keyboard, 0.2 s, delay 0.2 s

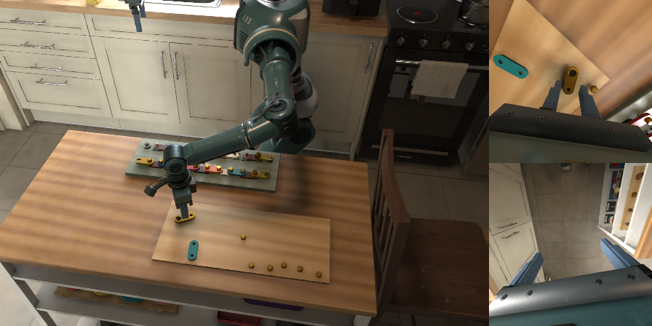R -406 774 1568, 0 100 0, 5 0 -100, 110. L -184 990 799, 0 100 0, -32 1 95, 34. Base. Camera 1043, 0 71 71, 100 0 0

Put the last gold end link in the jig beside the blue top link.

L> f9 s1 x1
